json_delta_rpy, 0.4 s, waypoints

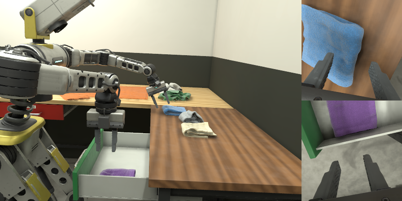R 337 -234 856, 0 0 -100, 100 -2 0, 39. L 557 399 853, 41 0 -91, -91 0 -41, 59. Base. Camera 455 -966 1184, 2 97 -22, 100 -1 5

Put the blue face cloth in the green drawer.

{"right": {"position": {"x": 0.1, "y": 0.0, "z": 0.0}, "rotation": {"roll": -0.1, "pitch": 0.1, "yaw": 0.0}}, "left": {"position": {"x": 15.0, "y": 2.2, "z": -27.4}, "rotation": {"roll": -0.2, "pitch": 0.9, "yaw": 0.0}, "grip": 0.45}, "base": {"forward": -0.2, "left": 0.0, "turn_left": 0.0}}
